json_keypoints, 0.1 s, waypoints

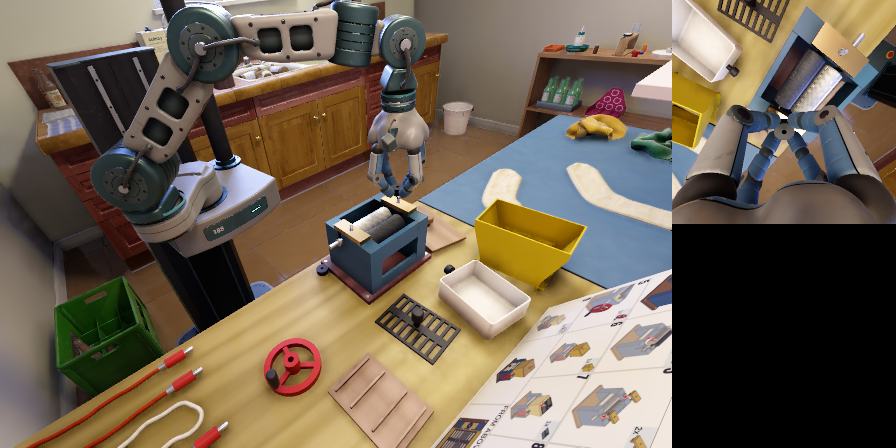R 503 248 187, 2 0 -100, -94 34 -1, 20, tips 0 -19 156, 20 0 157, 0 19 157, -19 0 157. Base. Camera 816 -230 524, -59 55 -60, 73 68 -10
{"arm": {"points": [501.5, 247.4, 307.0, 522.1, 241.1, 187.3, 484.8, 254.4, 186.7], "thumb": [0.0, -19.4, 156.4], "index": [19.8, 0.0, 157.0], "middle": [0.0, 19.2, 157.0], "ring": [-18.8, 0.0, 157.2]}, "base": [0.0, 0.0, 0.000]}

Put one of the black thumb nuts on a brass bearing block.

{"arm": {"points": [494.2, 262.6, 297.4, 506.6, 258.7, 177.5, 483.1, 267.0, 177.4], "thumb": [0.0, -2.2, 146.8], "index": [-8.3, 0.0, 139.6], "middle": [0.0, -9.0, 139.0], "ring": [8.4, 0.0, 139.9]}, "base": [0.2, 0.0, 0.001]}
